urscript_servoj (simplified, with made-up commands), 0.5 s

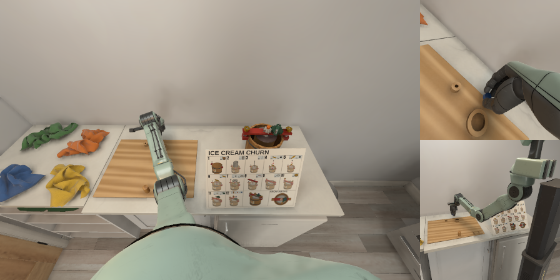R joints 2 41 65 -9 -70 14, 836 -34 73, 0 0 -100, 96 -27 0, 13, tips 20 39 149, 31 71 150, 8 72 149, -13 50 71. Torso joints 723. Base. Head -25 49. Camera 101 -32 791, 60 -28 -75, -43 -90 0
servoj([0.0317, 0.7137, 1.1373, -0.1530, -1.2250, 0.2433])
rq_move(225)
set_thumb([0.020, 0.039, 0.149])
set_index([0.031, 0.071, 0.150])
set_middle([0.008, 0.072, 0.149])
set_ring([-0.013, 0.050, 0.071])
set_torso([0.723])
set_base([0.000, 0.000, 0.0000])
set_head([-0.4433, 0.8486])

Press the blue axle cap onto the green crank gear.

servoj([0.1937, 0.6877, 1.4282, -0.0272, -1.4997, 0.0388])
rq_move(254)
set_thumb([0.021, 0.048, 0.146])
set_index([0.030, 0.067, 0.148])
set_middle([0.008, 0.068, 0.148])
set_ring([-0.013, 0.051, 0.068])
set_base([0.000, 0.000, 0.0002])
set_head([-0.4420, 0.8486])
